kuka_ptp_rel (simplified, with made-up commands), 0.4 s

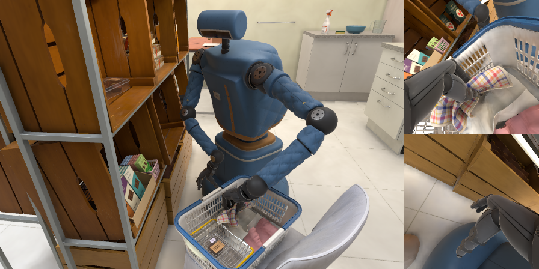R joints 55 -11 -118 63 -146 81 -22, 320 47 268, -21 19 -96, 54 -79 -28, 96, tips 17 -13 122, 29 106 123, 6 107 125, -18 107 121. L joints 60 80 -83 95 128 -40 -100, 430 411 453, 0 0 -100, -18 98 0, 0, tips 16 -37 124, 24 -50 125, 6 -49 125, -13 -48 121. Torso joints 81. Camera 932 992 1190, -46 -76 -46, -85 52 -1

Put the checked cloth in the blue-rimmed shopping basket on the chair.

L: PTP_REL {A1 -2.40, A2 -2.97, A3 0.29, A4 -3.92, A5 1.59, A6 0.91, A7 -3.29}
L: SET_thumb({thumb_x -1.9, thumb_y 21.8, thumb_z 9.0})
L: SET_index({index_x 2.0, index_y -19.0, index_z 6.9})
L: SET_middle({middle_x 0.0, middle_y -14.0, middle_z 3.2})
L: SET_ring({ring_x -2.0, ring_y -11.4, ring_z 1.9})
